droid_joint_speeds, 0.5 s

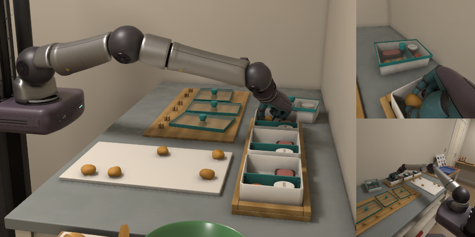R joints 17 75 44 38 9 59 -42, 753 123 894, -24 44 -86, 78 61 9, 12, tips 16 28 124, 15 66 125, 6 44 67, -10 41 60, -22 40 54. Torso joints 632. Base. Camera 790 -1297 1322, -21 93 -30, 98 22 0

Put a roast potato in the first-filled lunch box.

[-0.02, 0.04, -0.01, -0.03, -0.01, 0.02, -0.01, 0.91, 0.000, -0.008, 0.002, -0.001, 0.007, 0.002, 0.000, 0.000, 0.000, 0.000, 0.000, 0.000, 0.000, 0.000, 0.000, 0.000, 0.000, 0.000, 0.000]
